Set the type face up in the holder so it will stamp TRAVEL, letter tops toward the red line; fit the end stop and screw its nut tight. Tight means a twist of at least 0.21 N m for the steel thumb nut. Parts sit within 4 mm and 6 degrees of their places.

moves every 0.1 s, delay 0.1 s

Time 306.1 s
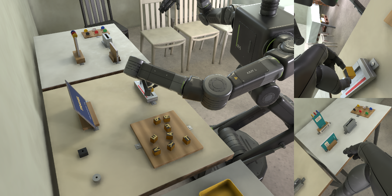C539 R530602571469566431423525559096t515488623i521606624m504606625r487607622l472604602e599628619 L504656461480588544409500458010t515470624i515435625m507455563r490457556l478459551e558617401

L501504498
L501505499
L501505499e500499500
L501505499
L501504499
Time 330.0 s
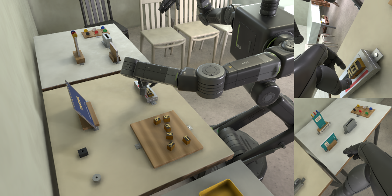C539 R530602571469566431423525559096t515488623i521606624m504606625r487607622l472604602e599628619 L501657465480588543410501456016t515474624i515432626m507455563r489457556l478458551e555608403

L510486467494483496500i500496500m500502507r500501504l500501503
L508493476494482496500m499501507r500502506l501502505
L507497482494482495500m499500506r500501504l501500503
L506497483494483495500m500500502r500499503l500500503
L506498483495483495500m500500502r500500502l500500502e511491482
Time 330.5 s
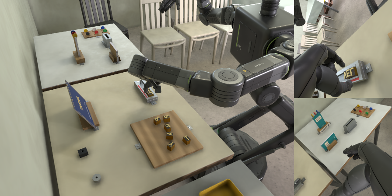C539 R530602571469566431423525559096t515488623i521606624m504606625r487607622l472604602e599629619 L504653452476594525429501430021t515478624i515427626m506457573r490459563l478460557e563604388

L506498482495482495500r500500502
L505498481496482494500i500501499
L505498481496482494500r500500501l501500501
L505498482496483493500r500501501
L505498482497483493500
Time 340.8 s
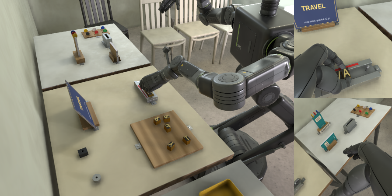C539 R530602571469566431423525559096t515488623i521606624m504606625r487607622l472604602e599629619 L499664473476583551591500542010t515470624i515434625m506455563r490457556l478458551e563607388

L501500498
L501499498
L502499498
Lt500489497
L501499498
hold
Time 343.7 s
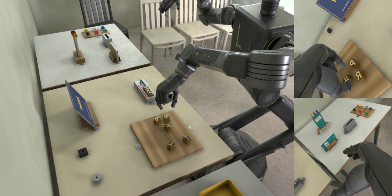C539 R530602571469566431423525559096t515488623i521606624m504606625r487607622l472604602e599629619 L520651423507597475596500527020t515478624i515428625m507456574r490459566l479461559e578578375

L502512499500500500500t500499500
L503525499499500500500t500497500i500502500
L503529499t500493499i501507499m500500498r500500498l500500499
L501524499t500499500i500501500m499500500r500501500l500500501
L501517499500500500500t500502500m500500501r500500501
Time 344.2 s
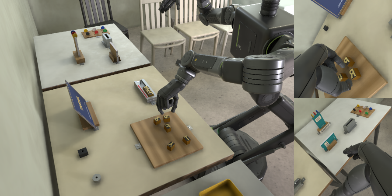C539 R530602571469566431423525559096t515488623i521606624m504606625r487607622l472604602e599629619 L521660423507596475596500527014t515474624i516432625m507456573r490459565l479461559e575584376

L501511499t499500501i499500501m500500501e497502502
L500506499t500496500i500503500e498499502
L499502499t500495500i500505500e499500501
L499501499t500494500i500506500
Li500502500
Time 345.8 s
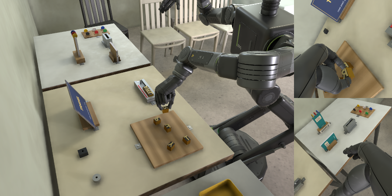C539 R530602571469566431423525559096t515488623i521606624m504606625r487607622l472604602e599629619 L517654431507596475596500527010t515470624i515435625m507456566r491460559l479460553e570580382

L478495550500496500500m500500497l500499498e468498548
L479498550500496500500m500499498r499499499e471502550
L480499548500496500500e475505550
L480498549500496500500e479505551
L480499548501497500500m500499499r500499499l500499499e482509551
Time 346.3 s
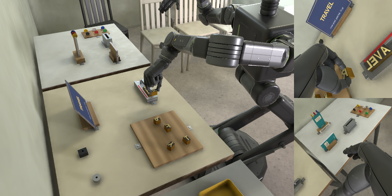C539 R530602571469566431423525559096t515488623i521606624m504606625r487607622l472604602e599628619 L505652457510596475594499534010t515470624i515435625m507455563r490458557l478459551e556580409

L481500546500497501500e486510550
L483502541500496501500e490511547
L486506534500496501500e493517538
L490510523501496501500e494523527
L495513513501497501500e495525516
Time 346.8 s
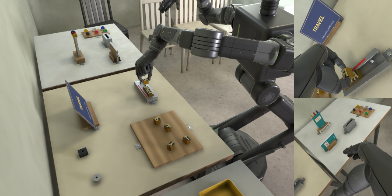C539 R530602571469566431423525559096t515488623i521606624m504606625r487607622l472604602e599628619 L496656478512596476591499541010t515470624i515435625m507454562r490457556l478458551e550589430

L498508505500498501500e498516507
hold
L501499499
hold
hold
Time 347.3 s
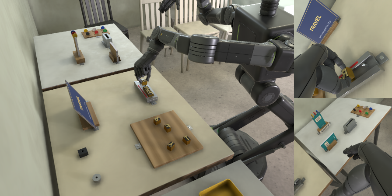C539 R530602571469566431423525559096t515488623i521606624m504606625r487607622l472604602e598628619 L496658479511596476591500542010t515470624i515435625m507454562r490457556l478458551e550593432

L500501499
L500502499500499500500e499508502
L501504499e499510502
L501505499e500508500
L501504499e500507500
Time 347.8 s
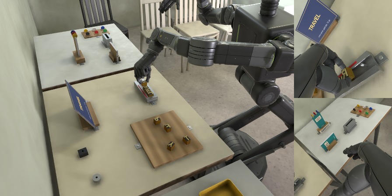C539 R530602571469566431423525559096t515488623i521606624m504606625r487607622l472604602e599628619 L496660479511596476590500543010t515470624i515435625m507454562r490457556l478458551e549596432

L502505499e499508502
L501505499e500507501
L501504499e500506500
L501504499e500507500
L502504498e499508501
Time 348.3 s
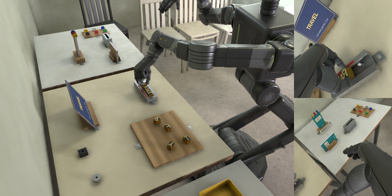C539 R530602571469566431423525559096t515488623i521606624m504606625r487607622l472604602e599628619 L496663478511596476590500543010t515470624i515435625m507454562r490457556l478458551e549600431

L502503498e500507499
Le500508499
L502500498
L502499497e500506499
hold
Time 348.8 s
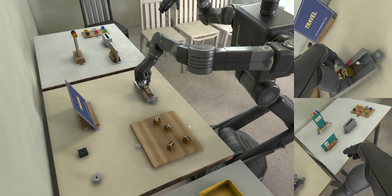C539 R530602571469566431423525559096t515488623i521606624m504606625r487607622l472604602e599628619 L496664478511596476590500543010t516470625i516435625m507454562r490457556l478458551e549603430

L501499498500499500500
hold
hold
L501499499t501492498i501507498
Lt500498500i500502500e500506501
L501498500t500501500i500499500
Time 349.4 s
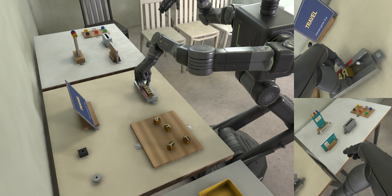C539 R530602571469566431423525559096t515488623i521606624m504606625r487607622l472604602e599628619 L496664478511596476590500544011t516471625i516435625m507454562r490457556l478458551e549604430

L501496499t500502500i500499500e500507500
L502486498t500502500i500498500
L503477494501501500500t500502500i500498500
L508473480504507502500t500506500i500495500m500501503r500501502l500501501
L515478465506513503500i500496500m500502507r500503503l501502505
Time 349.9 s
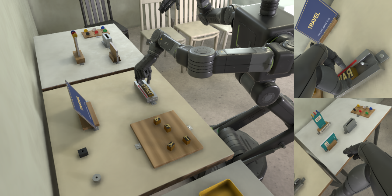C539 R530602571469566431423525559096t515488623i521606624m504606625r487607622l472604602e598628619 L497657475510597477592500540017t516475625i515431626m507455563r490458556l478458551e550603424

L518485457508516503500m500502507r500502506l500501504
L517492459509517502500m500501507r500501504l501502504e522497433
L516496461509517501500m500500505r500500503l500501504e528499435
L516497462509517501500r500500502l501501504e533502439
L516498461509517500500t499500500r500500502e537505444
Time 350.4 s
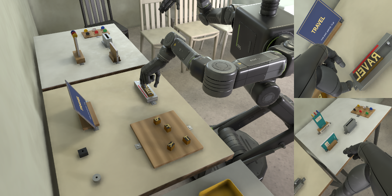C539 R530602571469566431423525559096t515488623i521606624m504606625r487607622l472604602e599629619 L505653457501599489599500514021t516479625i515428626m507457573r490460562l478461557e562602389

L516498460509517500500r500500502e543505446
L516498460509517499500r500500502e546505451
L516499461509516499500m500500501r500500502e547504458
L515499461509516498500
L514498461509517498500
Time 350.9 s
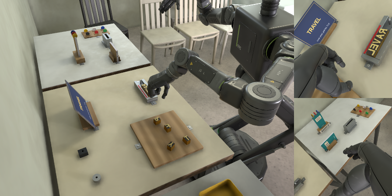C539 R530602571469566431423525559096t515488623i521606624m504606625r487607622l472604602e599629619 L513652437501600505599500484021t515479625i515428626m507457574r490460566l479461559e586604365

L514499461509517497500
L514498461509517497500
L514499461509517496500
L514499461508517496500
L514499463508517495500
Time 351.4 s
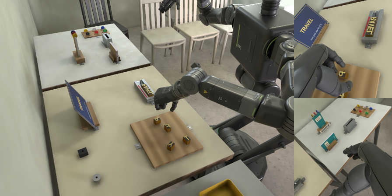C539 R530602571469566431423525559096t515488623i521606624m504606625r487607622l472604602e599629619 L520652417510598519589500455021t515479625i515428626m507457574r490460566l479461559e604606356

L513498463508517495500
L513499463507517495500
L513499464507517494500
L512500467507518493500e491501503
L511501471506518493500
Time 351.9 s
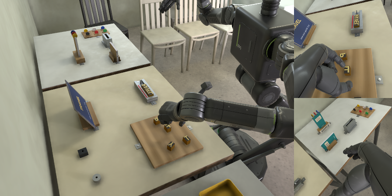C539 R530602571469566431423525559096t515488623i521606624m504606625r487607622l472604602e599629619 L529651397528592527570500428021t515479625i515428626m507457574r490460566l479461559e606608355

L508503475505517493500
L506505480504516493500
L504504489503511495500
L502501496
hold
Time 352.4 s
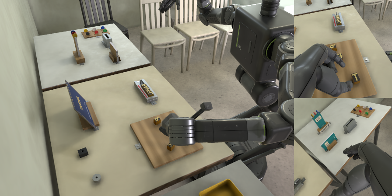C539 R530602571469566431423525559096t515488623i521606624m504606625r487607622l472604602e598629619 L532653388542587526553500415021t515479625i515428626m507457574r490460566l479461559e598609358

hold
hold
hold
L500499501
hold
L500499501
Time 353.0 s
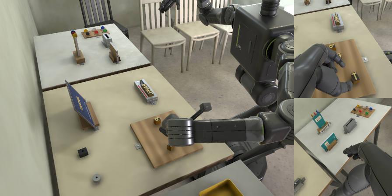C539 R530602571469566431423525559096t515488623i521606624m504606625r487607622l472604602e599629619 L532653389542587526553500415021t515479625i515428626m507457574r490460566l479461559e598609358

hold
hold
L507510504
L513520508500500501500
L515524508
L511521505500501501500
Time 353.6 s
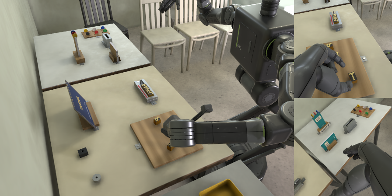C539 R530602571469566431423525559096t515488623i521606624m504606625r487607622l472604602e598629619 L535658391541587525552500415021t515479625i515428626m507457574r490460566l479461559e602611357

L506516503
L502511502t500496500i499504500
L500506500t500494500i499506500
L500503500t500494500i500506500
Lt500494500i500507500
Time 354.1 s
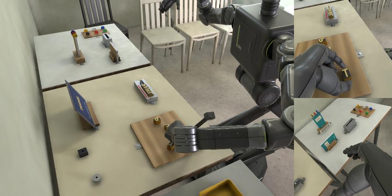C539 R530602571469566431423525559096t515488623i521606624m504606625r487607622l472604602e598629619 L537665392541588525552500414013t515473625i515433626m507457574r490460566l479461559e603613357

Lt500495500i501507500
Lt500498499i500504499
Lt500494498i501507498m500500499r500500499
Lt501489497i502511497m500500497r500500497l500500498
Lt501487496i502512496l501500497
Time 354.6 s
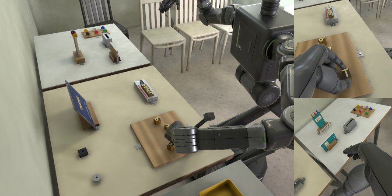C539 R530602571469566431423525559096t515488623i521606624m504606625r487607622l472604602e598629619 L537665392541588525552500414011t515472625i515436626m507457574r490460565l479461559e603613357

L500497500m500500497r500500497
L500489500t502487496i502513496m500500497r500500497l501499497
L500480502t502487497m500500497r500500497
L496473510e497489500
L490472522500498500500m500500497r500500497l500500498
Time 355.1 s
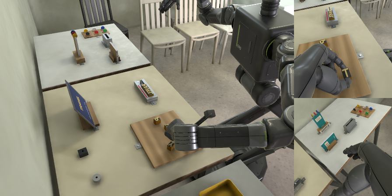C539 R530602571469566431423525559096t515488623i521606624m504606625r487607622l472604602e599629619 L537660393541588525552500414010t515471624i516436626m507456569r490460560l479460555e603611357

L483478536500492500500
L479488546500485500500m500500497r500499498l500500498
L478495548500481500500
L479498545500479500500m500500497r499499499l500499499e494497502
L480499544500479500500
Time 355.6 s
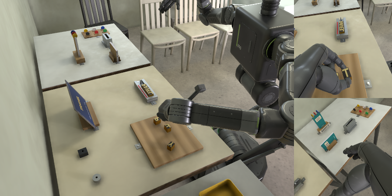C539 R530602571469566431423525559096t515488623i521606624m504606625r487607622l472604602e599629619 L527653413535588533569500427010t515471624i516436626m507456565r491459558l479460552e599609358

L480499544500479501500m500499498r500499499l500499499
L480499545500479501500
L480499544500479501500
L480499544500480500500r499499499l500499500e478490511
L480499545500480501500
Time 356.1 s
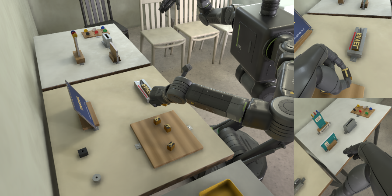C539 R530602571469566431423525559096t515488623i521606624m504606625r487607622l472604602e599629619 L515653437521588543591499457010t515471624i516436626m507455563r490459557l478459551e590607362

L480499545500479501500
L481499545500479501500
L481498544500479501500
L480499544500479501500
L481499543500479500500
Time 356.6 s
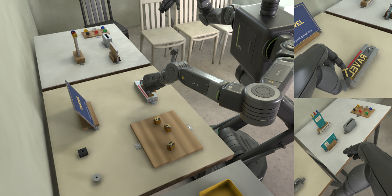C539 R530602571469566431423525559096t515488623i521606624m504606625r487607622l472604602e598629619 L503653463502588548600500496010t515471624i516436626m507455563r490458556l478458551e573604375

L482501541500479500500
L484503536500479501500e471507540
L487506529500479501500e476507538
L493510519500479501500e482509533
L498513511500481500500e487511526
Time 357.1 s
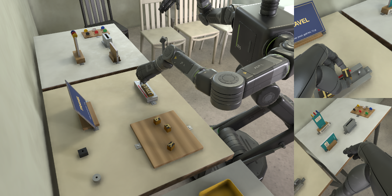C539 R530602571469566431423525559096t515488623i521606624m504606625r487607622l472604602e599628619 L495655479486588546596500529010t515471624i516436626m507455563r490458556l478458551e559608394

L500508504500488500500
L500502500500495500500
hold
hold
hold
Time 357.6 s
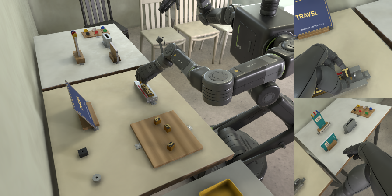C539 R530602571469566431423525559096t515488623i521606624m504606625r487607622l472604602e599628619 L494658481480588543591500542010t515471624i516436626m507455563r490458556l478458551e558610398

L501499500
L501500499
L502502498500499501500
L503503498
L503504498500499500500
L501504498
L501505499
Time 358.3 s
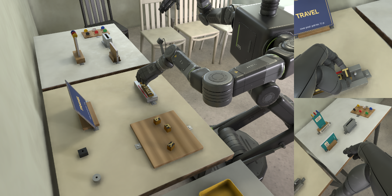C539 R530602571469566431423525559096t515488623i521606624m504606625r487607622l472604602e599628619 L495660481479588543590500544010t515471624i516436626m507455563r490458556l478458551e558612398

L501505499
L501505499
L501504498
L501504499
L501503499
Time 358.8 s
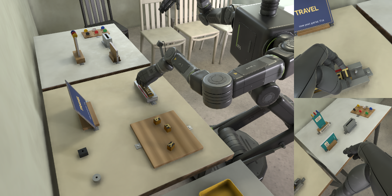C539 R530602571469566431423525559096t515488623i521606624m504606625r487607622l472604602e598628619 L495663481479588543590500544010t515471624i516436626m507455563r490458556l478458551e558614398

L502502499
L502500498
L502499497
hold
L501499498
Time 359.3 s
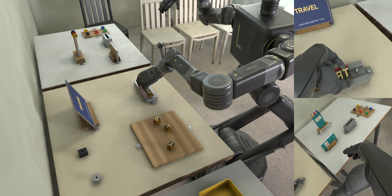C539 R530602571469566431423525559096t515488623i521606624m504606625r487607622l472604602e599628619 L495664480479588543590500543010t516471624i516436626m507455563r490458556l478458551e558614397

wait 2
L501499499t502491498i501509498r500499500
L501499500t500497499i500503499r500499500
Lt500501500i500499500r500501500
L501497500t500501500i500499500r500501500
L500487499t500502500i500498500
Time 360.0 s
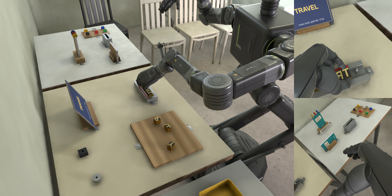C539 R530602571469566431423525559096t515488623i521606624m504606625r487607622l472604602e598628619 L495664480479588543590500544013t516473625i515434626m507455563r490458556l478458551e558614398

L500476495500499500500t500502500i500498500e499484497
L498473479500492501500t500506500i500494500m500501502r500500502l500501501e503482490
L497477463501485501500t500505500m500501506r500500504l501502503e507488484
L496485456501481501500m500502507r500501503l501503504e509495482
L495492455501480500500m499501507r500501506l501501505e508497485
